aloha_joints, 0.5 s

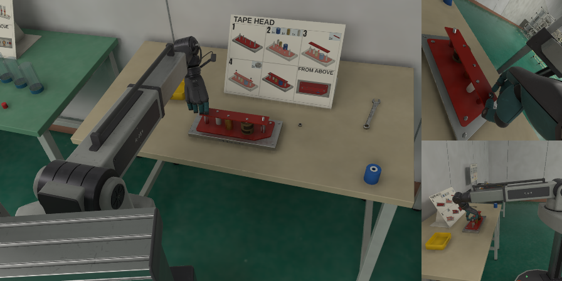R joints 17 83 204 -18 -112 150, 602 -237 83, 5 -2 -100, -98 -19 -5, 5, tips 18 31 104, 18 65 105, 7 36 87, -8 32 78, -18 32 70. Torso joints 693. Base. Camera -508 -346 1058, 70 6 -71, -1 -100 -10
[0.297, 1.446, 0.204, -0.310, -1.962, 2.619, 0.05, 0.018, 0.031, 0.104, 0.018, 0.065, 0.105, 0.007, 0.036, 0.087, -0.008, 0.032, 0.078, -0.018, 0.032, 0.070, 0.693, 0.000, 0.000, 0.000]

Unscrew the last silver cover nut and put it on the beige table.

[0.310, 1.449, 0.206, -0.262, -1.976, 2.707, 0.00, 0.018, 0.036, 0.103, 0.019, 0.060, 0.104, 0.006, 0.036, 0.086, -0.008, 0.031, 0.077, -0.018, 0.032, 0.071, 0.693, 0.000, 0.000, 0.000]
